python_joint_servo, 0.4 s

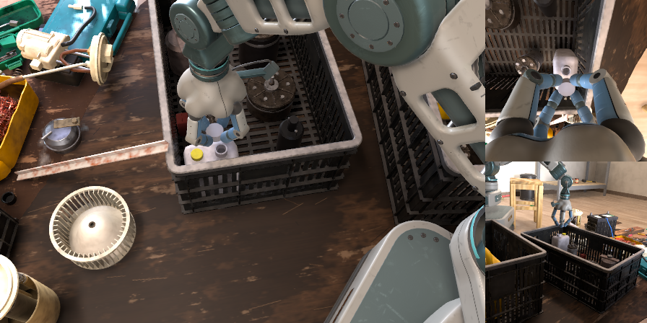R joints 56 -49 53 81 -5 48 -95, 599 -164 242, -5 5 -100, -3 100 5, 27, tips 0 -22 157, 23 0 157, 0 24 157, -23 0 157. Torso joints 33. Camera 327 156 922, 25 -39 -89, -82 -57 2
arm.servo_j([0.972, -0.856, 0.926, 1.422, -0.085, 0.846, -1.653])
arm.gripper.move(0.027)
arm.move_thumb(0.000, -0.022, 0.157)
arm.move_index(0.023, 0.000, 0.157)
arm.move_middle(0.000, 0.024, 0.157)
arm.move_ring(-0.023, 0.000, 0.157)
torso.move(0.033)

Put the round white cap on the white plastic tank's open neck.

arm.servo_j([0.975, -0.845, 0.969, 1.421, -0.095, 0.816, -1.670])
arm.gripper.move(0.012)
arm.move_thumb(0.000, -0.009, 0.151)
arm.move_index(0.003, 0.000, 0.148)
arm.move_middle(0.000, 0.003, 0.147)
arm.move_ring(-0.002, 0.000, 0.146)
